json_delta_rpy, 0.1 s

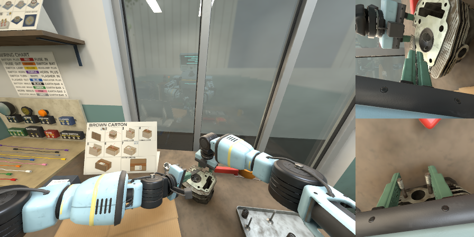R 663 -220 38, 1 1 -100, -74 -67 -1, 47. L 578 -106 133, 58 -68 -45, -30 34 -89, 1. Base. Head -7 23. Camera 204 -12 570, 91 -12 -39, -13 -99 0

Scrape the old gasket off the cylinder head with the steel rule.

{"right": {"grip": 0.33}, "left": {"position": {"x": -6.3, "y": 7.1, "z": 1.4}, "grip": 0.00}}
